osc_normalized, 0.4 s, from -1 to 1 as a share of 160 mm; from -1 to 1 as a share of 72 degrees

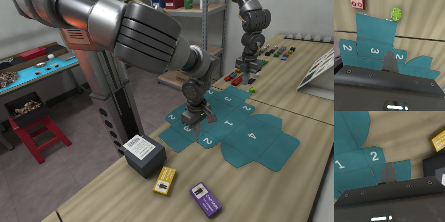R 449 -119 87, -1 -2 -100, -36 -93 2, 0. L 554 280 107, 0 0 -100, 92 -39 0, 0. Base. Camera 633 -569 596, -44 65 -62, 87 48 -12

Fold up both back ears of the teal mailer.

[0.001, 0.000, -0.119, 0.000, 0.000, 0.000, 1.00, 0.103, -0.029, -0.138, 0.006, 0.000, -0.448, 1.00, 0.000, 0.000, 0.000]
